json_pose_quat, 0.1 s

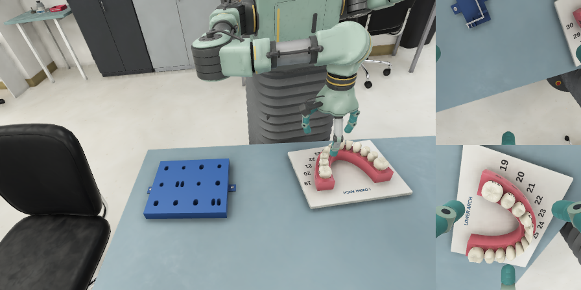R 486 -32 166, 0 0 -100, -97 23 0, 99, tips 0 -58 146, 50 29 146, -50 29 147. L 576 325 290, 0 0 -100, 0 -100 0, 142, tips 0 82 147, 71 -41 147, -71 -41 147. Base. Camera 987 -313 628, -76 -1 -65, 9 99 -13
{"right": {"position": [0.486, -0.032, 0.166], "rotation": [0.000, -0.620, 0.785, 0.002], "gripper": 0.099, "thumb": [0.000, -0.058, 0.146], "index": [0.050, 0.029, 0.146], "middle": [-0.050, 0.029, 0.147]}, "left": {"position": [0.576, 0.325, 0.290], "rotation": [0.001, 1.000, 0.000, -0.001], "gripper": 0.142, "thumb": [0.000, 0.082, 0.147], "index": [0.071, -0.041, 0.147], "middle": [-0.071, -0.041, 0.147]}, "base": [0.000, 0.000, 0.000]}

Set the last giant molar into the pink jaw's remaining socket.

{"done": true}
